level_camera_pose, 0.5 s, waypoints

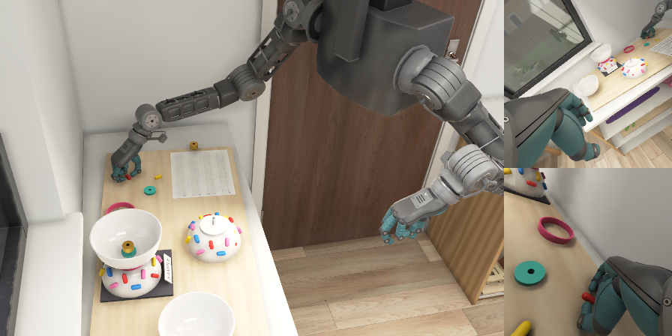R -359 1176 1369, -2 100 -1, -75 -2 -66, 11, tips 17 28 106, 18 65 107, 6 43 74, -10 40 67. L 373 871 853, 0 100 0, 98 0 21, 40, tips 15 -19 125, 23 -74 125, 6 -74 125, -10 -40 66. Base. Camera 1183, 3 63 78, 100 -4 0
R410794592498600499425498434011t500500500i500500500m500500500r500500500 L593718463500600500598500521040t500500500i500500500m500500500r500500500 B500500500

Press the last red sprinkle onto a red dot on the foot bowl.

R410794592498600499425498433002t500506500i500492500 Lt500500499
